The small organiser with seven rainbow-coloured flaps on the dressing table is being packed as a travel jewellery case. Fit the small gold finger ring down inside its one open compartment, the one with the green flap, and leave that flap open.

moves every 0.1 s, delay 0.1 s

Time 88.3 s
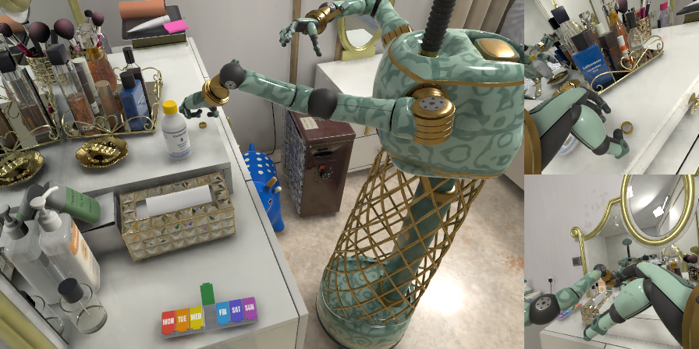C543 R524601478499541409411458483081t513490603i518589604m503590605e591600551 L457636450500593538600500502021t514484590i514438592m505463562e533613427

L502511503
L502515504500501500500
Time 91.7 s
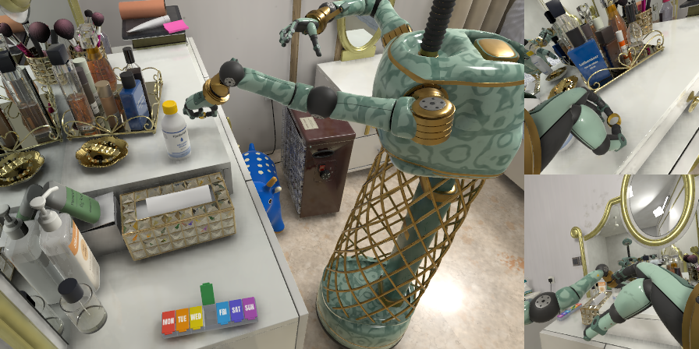C543 R524601478499541409411458483081t513490603i518589604m503590605e591600551 L458636451503593536600495505009t515476590i515446591m505463556e533612427

L516454481497494496500
L517455475498493496500
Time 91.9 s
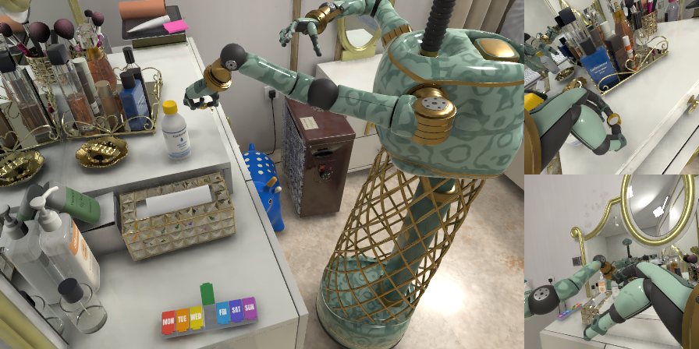C543 R524601478499541409411458483081t513490603i518589604m503590605e591600551 L460626448504594534599492510009t515476590i515446591m505463557e533607427

L517459469498492497500
L515467461498491498500
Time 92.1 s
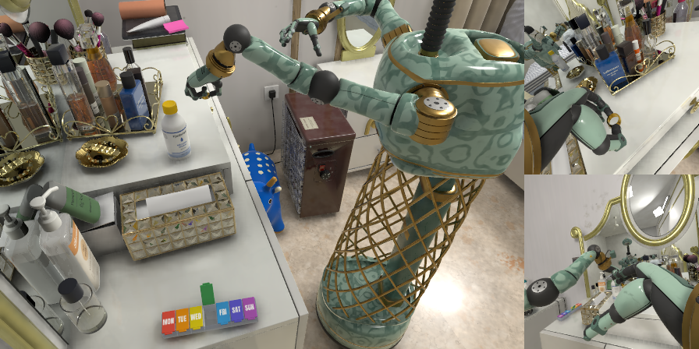C543 R524601478499541409411458483081t513490603i518589604m503590605e591600551 L464616443505594533598490516009t515476590i515446591m505463557e533602427

L513476454499489498500i501504499
L510487449501487498500t500498499m500500499
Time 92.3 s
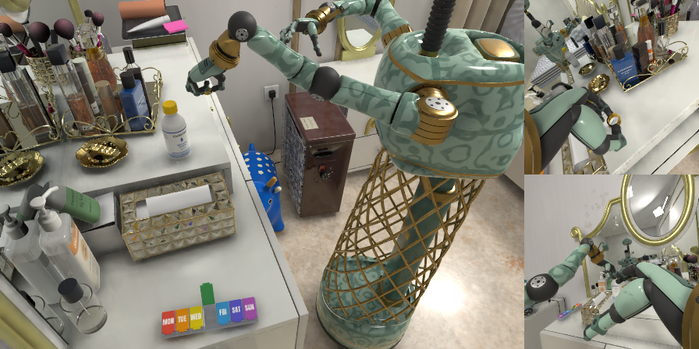C543 R524601478499541409411458483081t513490603i518589604m503590605e591600551 L467609434504595532597489523009t515476590i515446591m505463557e532599426

L506497446501487499500i501505498
L504507445501487499500m500499498e493505486
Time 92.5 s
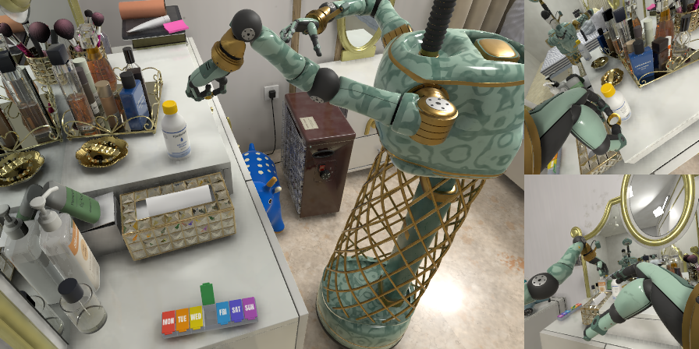C543 R524601478499541409411458483081t513490603i518589604m503590605e590600551 L468607423501594534594487532009t515476590i515447592m505463556e531598423

L503513445501487498500
L503517447501488498500
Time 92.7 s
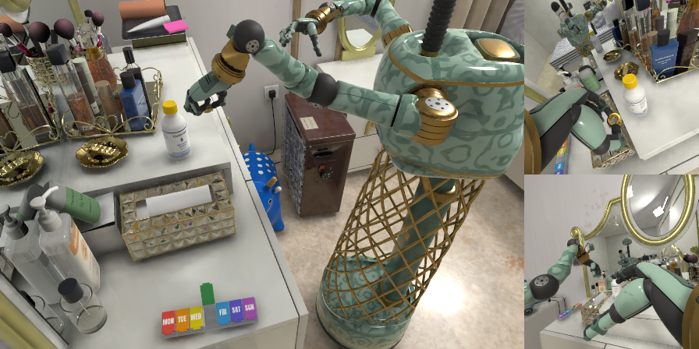C543 R524601477499541409411458483081t513490603i518589604m503590605e591600551 L469609412499594535590486541009t515476590i515447592m505463555e530600421

L503520448500489499500
L503522449500489499500e493518475
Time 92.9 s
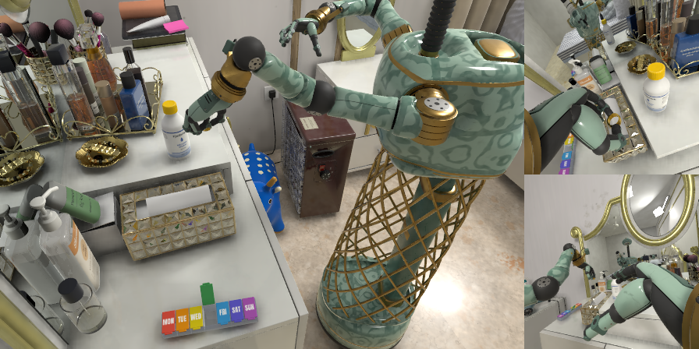C543 R524601478499541409411458483081t513490603i518589604m503590605e591600551 L469613400497593536586484549009t515476590i515447592m505462555e529602417

L504523450500490499500e495519472
L505524451499491500500i500504498e496520470
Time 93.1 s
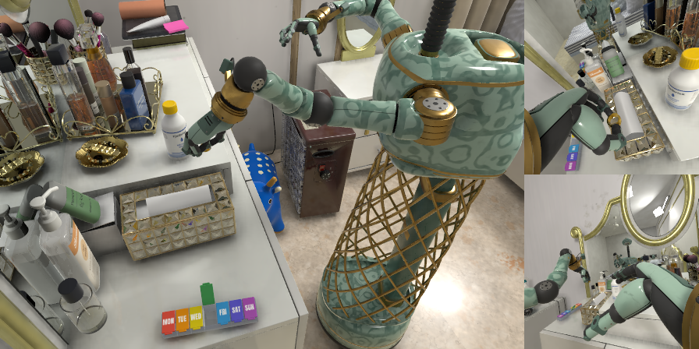C543 R524601478499541409411458483081t513490603i518589604m503590605e591600551 L469617389495593535581483556009t515476590i515447592m505462555e527606411

L506525452499492500500t500499500i500504499e499520471
L507525453499492500500i500503499m500501501e502520470
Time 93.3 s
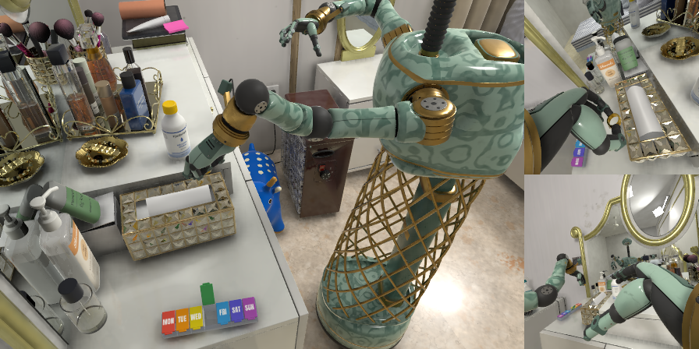C543 R524601477499541409411458483081t513490603i518589604m503590605e591600551 L470623379493594535578484561010t515476590i515447592m505462555e527610405

L507525453498493501500i501504498e504519470
L508526453497494501500i501503498e506518470
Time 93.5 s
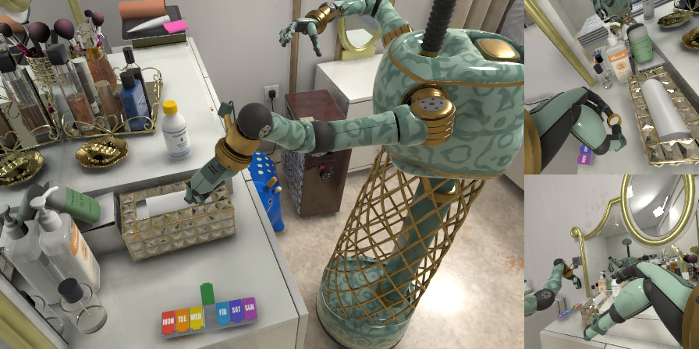C543 R524601477499541409411458483081t513490603i518589604m503590605e591600551 L472628368491594534574484565009t514477591i515447592m505463555e527615399

L508527454497495501500t500499499m500500501e509518470
L508527455497495502500i500503499e511517471
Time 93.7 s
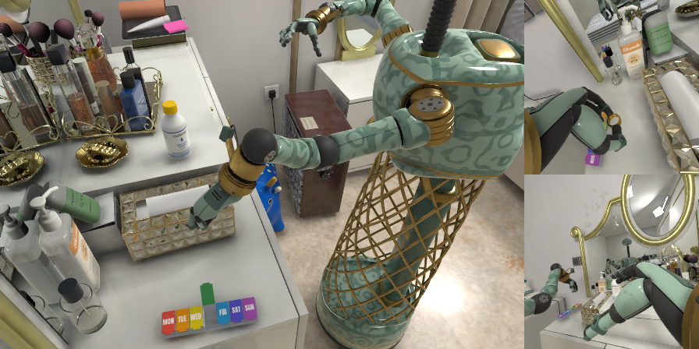C543 R524601477499541409411458483081t513490603i518589604m503590605e591600551 L473634358489594531572486568009t514477591i515447591m505463556e528619392

L509528456497496503500m500500501e514517472
L508530458497496504500e516516473
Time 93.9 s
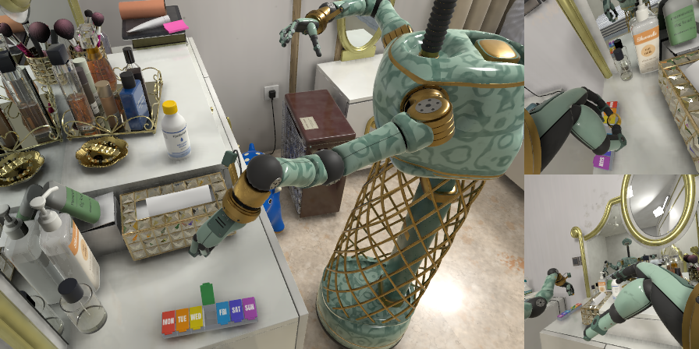C543 R524601477499541409411458483081t513490603i518589604m503590605e591600551 L474640348486595529569488571009t514477591i515447591m505463556e531623385

L506533461497496505500e517515475
L503533469498497506500t500498499i501504498e515513483
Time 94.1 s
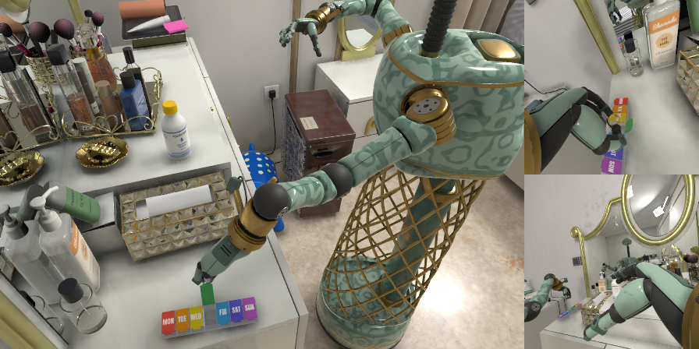C543 R524601477499541409411458483081t513490603i518589604m503590605e591600551 L476647338482595527568492573009t514477591i515447592m505463557e535626379

L501530478498497506500m500500499e510510490
L499523488497498504500t500497499i501505498e507508495
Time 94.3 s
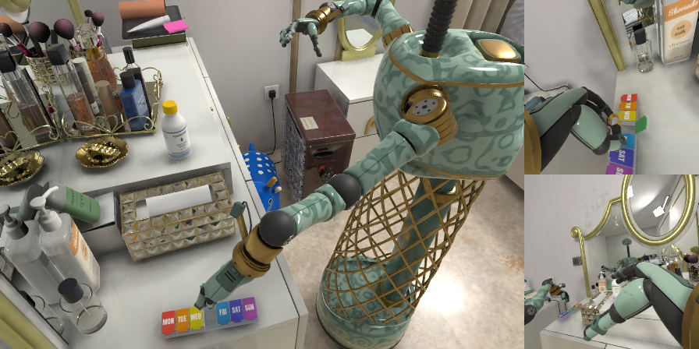C543 R524601477499541409411458483081t513490603i518589604m503590605e591600551 L476654332478594525566496575009t514477591i515447591m505463557e538629375

L499516495498498503500m500499498
L500508499
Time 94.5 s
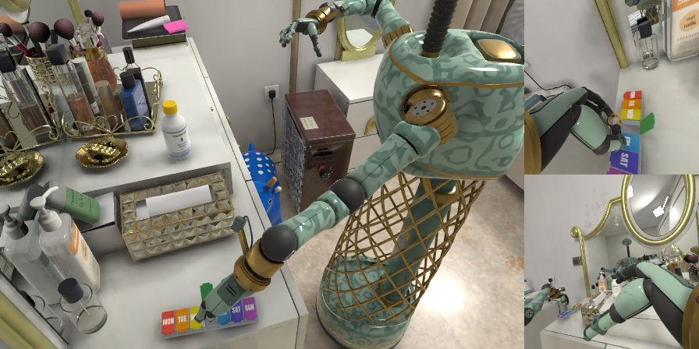C543 R524601477499541409411458483081t513490603i518589604m503590605e591600551 L475659329475594523565499576009t514477591i515447591m505463556e540631374

Lt500499499i500503499
Lm500501501
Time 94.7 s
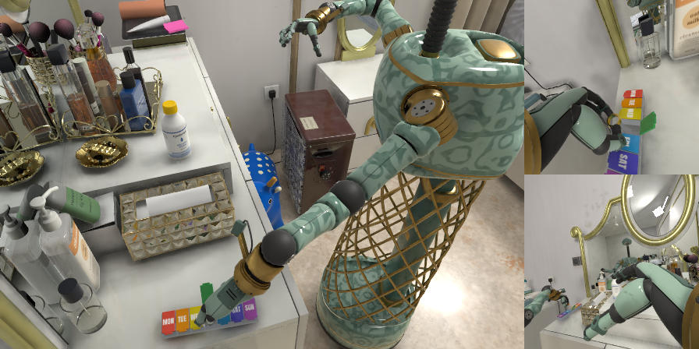C543 R524601477499541409411458483081t513490603i518589604m503590605e591600551 L475661329474594523565499576010t514477591i515447591m505462555e541632374

Lm500501502
hold
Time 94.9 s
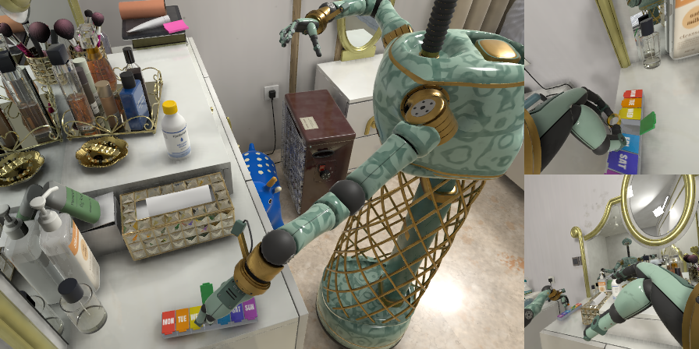C543 R524601477499541409411458483081t513490603i518589604m503590605e591600551 L475661329474594523565500576009t514477590i515447592m505463555e541632374

hold
L502499502
L503499502
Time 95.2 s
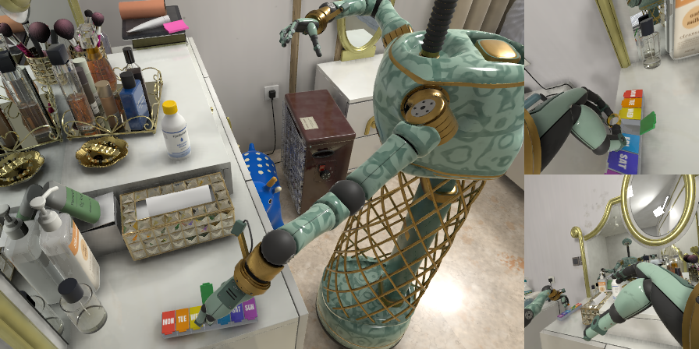C543 R524601477499541409411458483081t513490603i518589604m503590605e591600551 L475661329474594523565500576009t514477590i515447592m505463557e541632374

hold
hold
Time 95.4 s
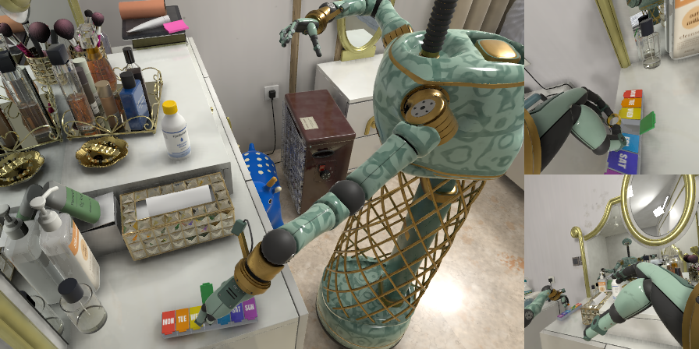C543 R524601477499541409411458483081t513490603i518589604m503590605e591600551 L475661329474594523565500576009t514477590i515447592m505463557e541633374

L502499501
hold
L500501502
L498505503
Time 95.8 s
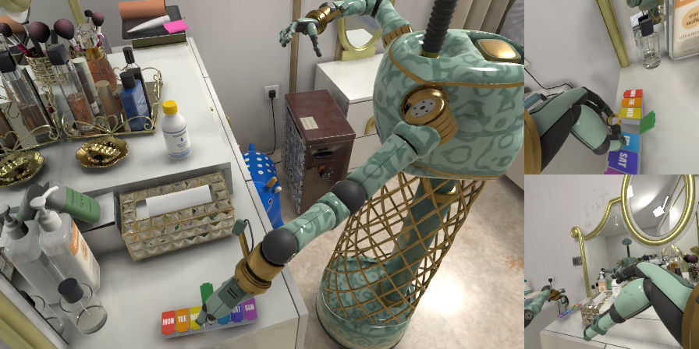C543 R524601477499541409411458483081t513490603i518589604m503590605e591600551 L475660329474594523565500576009t514477590i515447592m505463557e541633374

L496509503
L495511503
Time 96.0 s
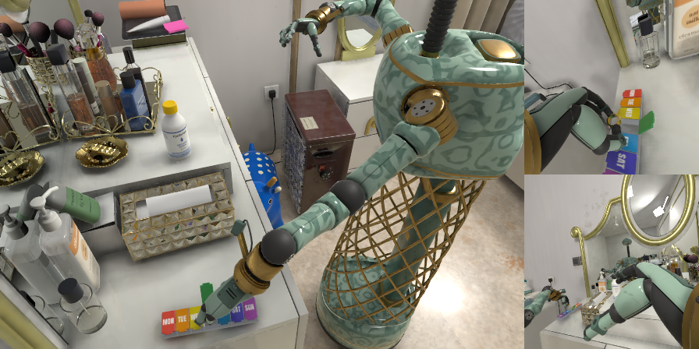C543 R524601477499541409411458483081t513490603i518589604m503590605e591600551 L475662330474594523565499576009t514477590i515447592m505463557e541633374

L496511502
L498510502
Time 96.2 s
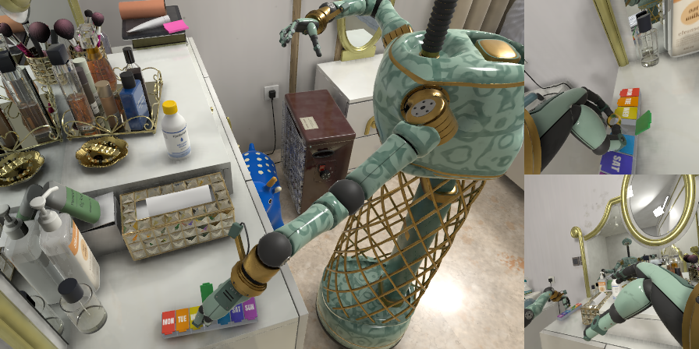C543 R524601477499541409411458483081t513490603i518589604m503590605e591600551 L473664330474594523565499576009t514477590i515447592m505463557e540632374

L499508502
L501506502
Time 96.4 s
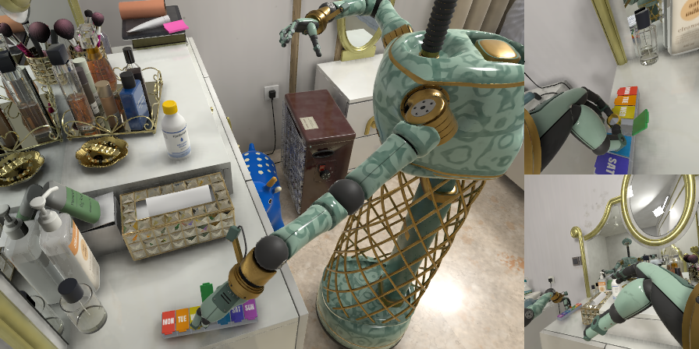C543 R524601477499541409411458483081t513490603i518589604m503590605e591600551 L472667330474594523565499576009t514477590i515447592m505463557e540632374

L502504501
L502503501
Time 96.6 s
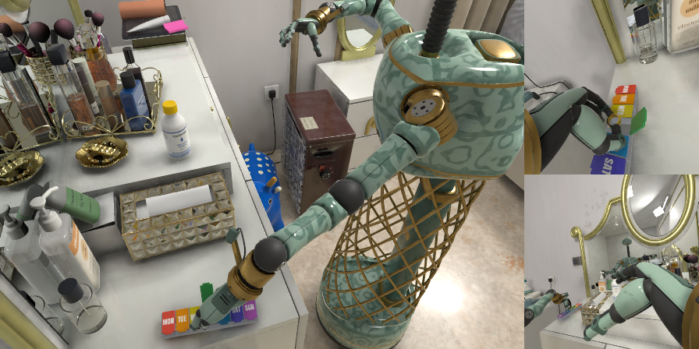C543 R524601477499541409411458483081t513490603i518589604m503590605e591600551 L472668330474594523565499576009t514477590i515447592m505463557e540632374

hold
L502500501
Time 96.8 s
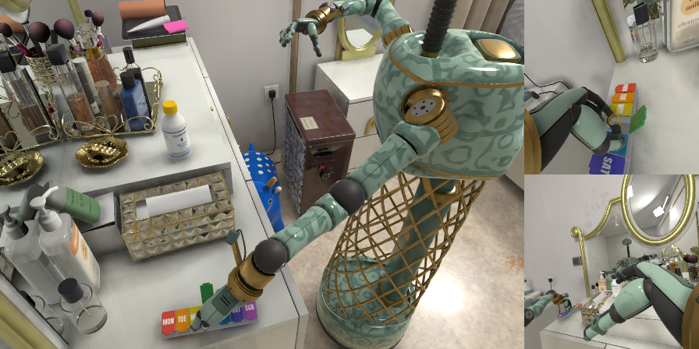C543 R524601477499541409411458483081t513490603i518589604m503590605e591600551 L472669330474594523565500576009t514477590i515447592m505463557e540632374

hold
hold
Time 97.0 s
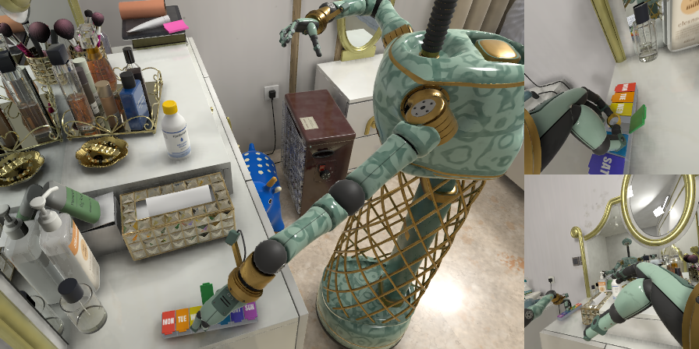C543 R524601477499541409411458483081t513490603i518589604m503590605e591600551 L472669330474594523565500576009t514477590i515447592m505463557e540632374

Lt500499500
Li500501500
Lt500501500i500499500
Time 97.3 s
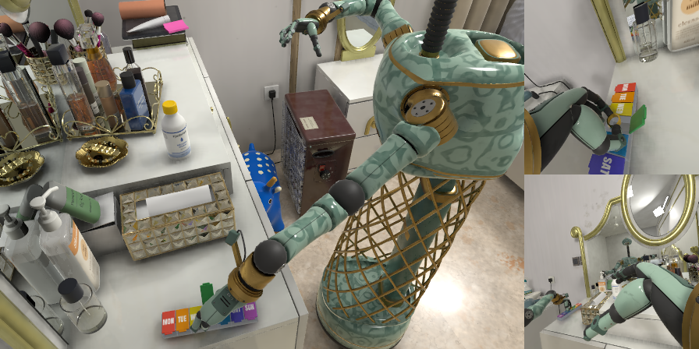C543 R524601477499541409411458483081t513490603i518589604m503590605e591600551 L472669330474594523565500576009t514477591i515447592m505463557e540632374

Li500499500
hold
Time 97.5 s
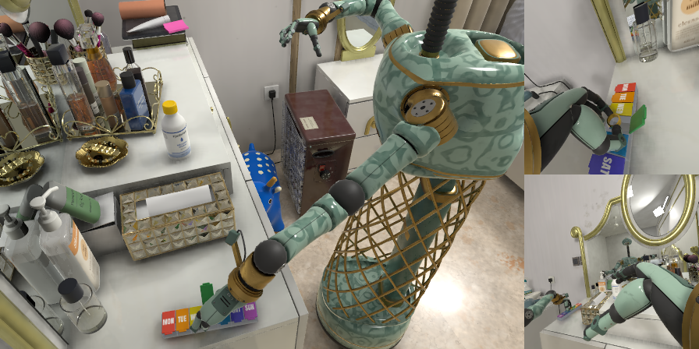C543 R524601477499541409411458483081t513490603i518589604m503590605e591600551 L472669330474594523565500576010t514477591i514446592m505463557e540632374

Lt500501500
hold
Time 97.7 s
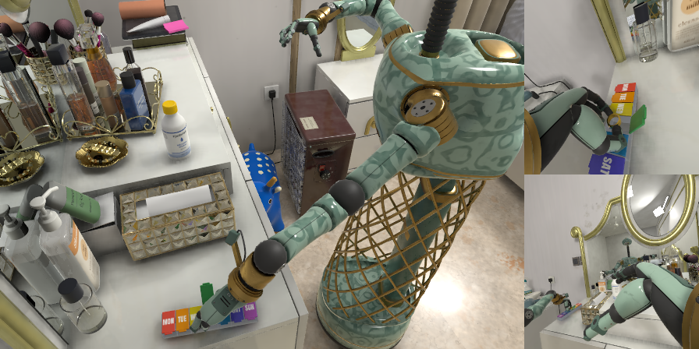C543 R524601477499541409411458483081t513490603i518589604m503590605e591600551 L472669330474594523565500576011t514478591i515445592m505463557e540632374

Lt499505501i499496500
Lt499506500i499493500m500500503
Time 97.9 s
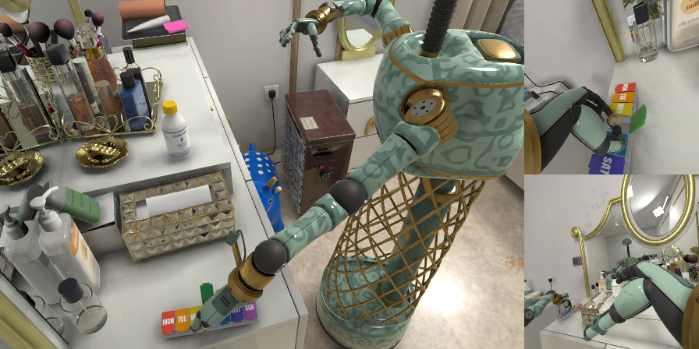C543 R524601477499541409411458483081t513490603i518589604m503590605e591600551 L472669330474594523565500576012t514479591i515445592m505463557e540632374

Lt499504500m500500504
Lt500501499m500500504
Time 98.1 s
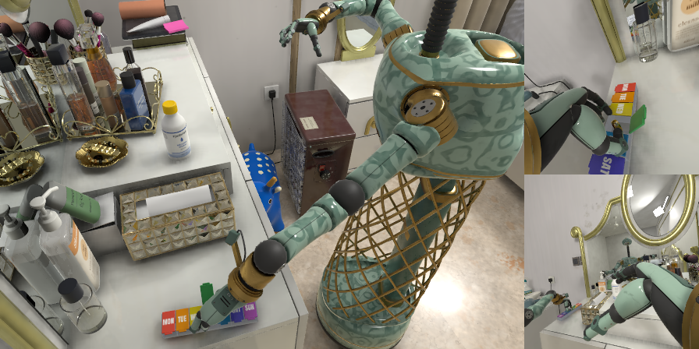C543 R524601477499541409411458483081t513490603i518589604m503590605e591600551 L472669330474594523565500576018t514483591i514441592m505463558e540632374

Lm500500503
L502497501
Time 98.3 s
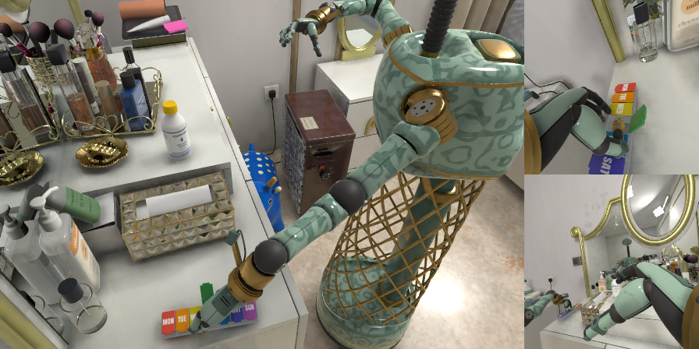C543 R524601477499541409411458483081t513490603i518589604m503590605e591600551 L472669330474594523565500576020t513483591i514439592m505463561e540632374

L502494501
L503490501m500500501
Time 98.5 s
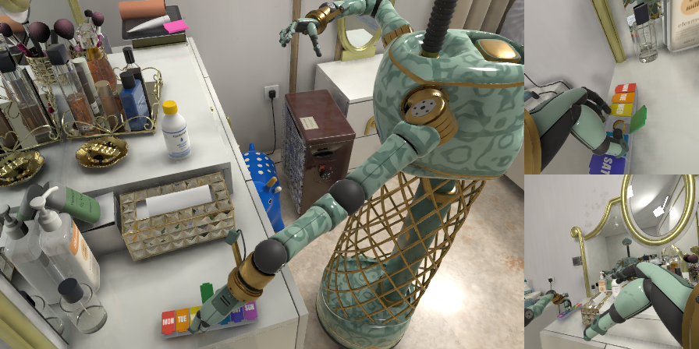C543 R524601477499541409411458483081t513490603i518589604m503590605e591600551 L472669330474594523565499576020t514483590i514438592m505463562e540632374

L505486500
L510482496
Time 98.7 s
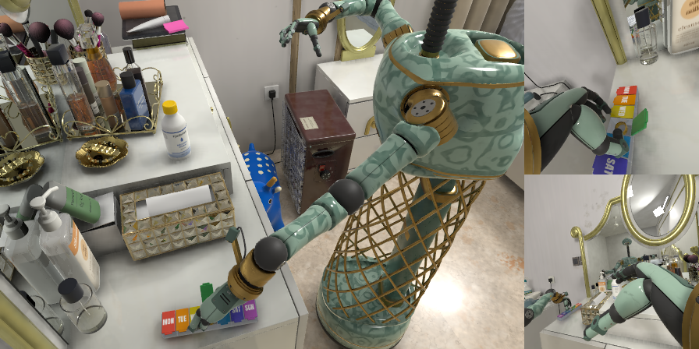C543 R524601477499541409411458483081t513490603i518589604m503590605e591600551 L472666330474594523565500576020t514483590i514438592m505464562e540632374

L515477493
L518474492
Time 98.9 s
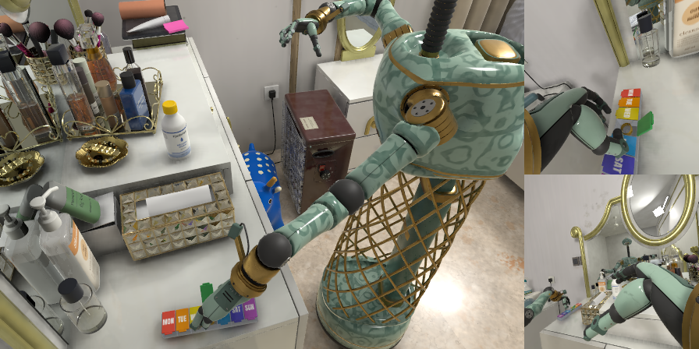C543 R524601477499541409411458483081t513490603i518589604m503590605e591600551 L474662329474594523565500576020t514483590i514438592m505464562e540632374

L518474492
L514479494
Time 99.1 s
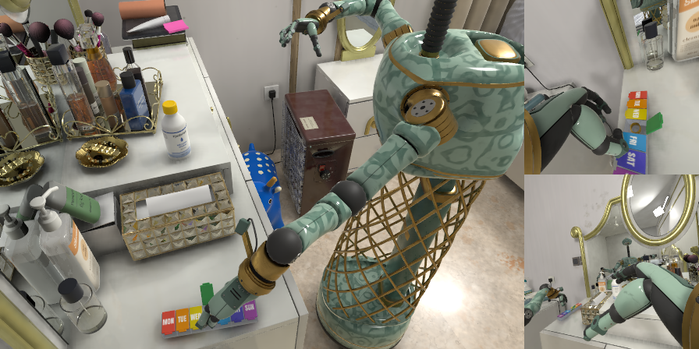C543 R524601477499541409411458482081t513490603i518589604m503590605e591600551 L478656327474594523565500576020t514483590i514438592m505463562e541632373

L510485496
L505492499
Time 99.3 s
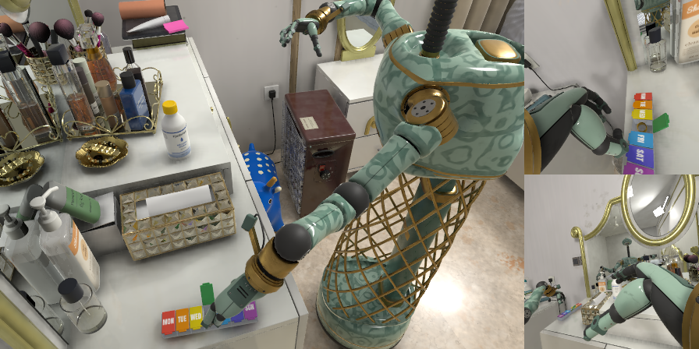C543 R524601477499541409411458483081t513490603i518589604m503590605e591600551 L481652325474594523565500576020t514483590i514438592m505463562e542631371

hold
hold
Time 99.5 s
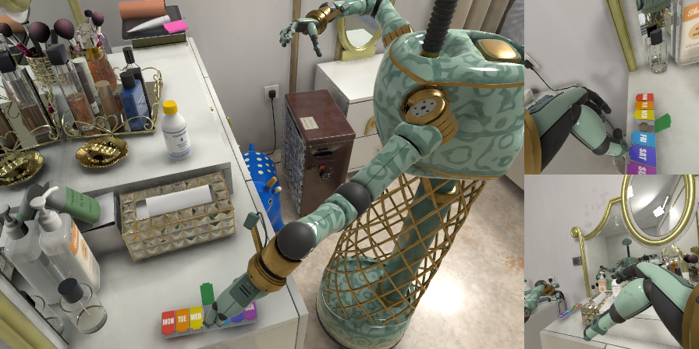C543 R524601477499541409411458483081t513490603i518589604m503590605e591600551 L481651325474594523565500576020t514483590i514438592m505463562e542631370

hold
hold
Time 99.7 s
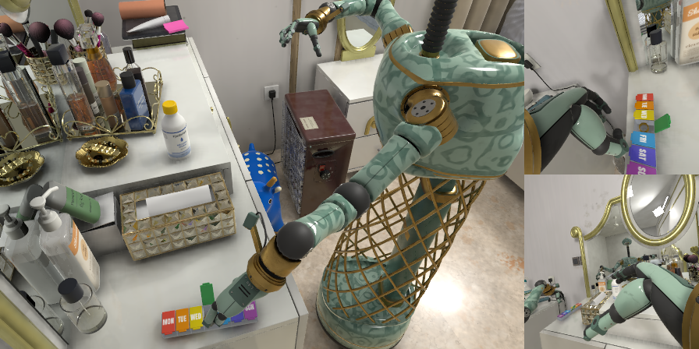C543 R524601477499541409411458483081t513490603i518589604m503590605e591600551 L481651325474594523565500576020t514483590i514438592m505463562e542631370

hold
hold
